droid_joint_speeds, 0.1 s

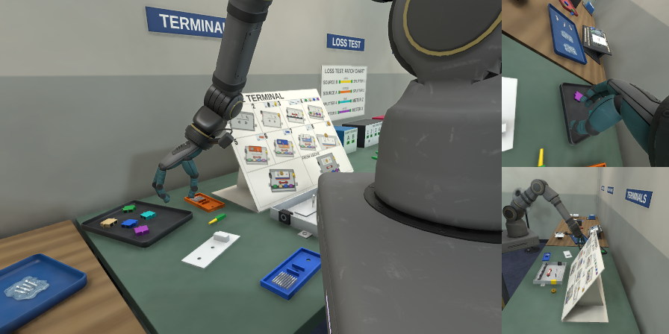R joints 44 45 -2 100 -112 -38 55, 451 -248 82, 4 -4 -100, 92 40 2, 37, tips 12 14 104, 20 64 105, 5 64 105. Torso joints 578. Base. Camera 195 273 292, 18 -95 -27, -98 -17 -5

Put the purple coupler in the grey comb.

[-0.35, 0.70, -0.12, -1.21, -0.42, -0.55, 0.51, 0.54, 0.000, 0.000, 0.000, 0.000, 0.000, 0.000, 0.000, 0.000, 0.000, 0.000, 0.000, 0.000, 0.00]
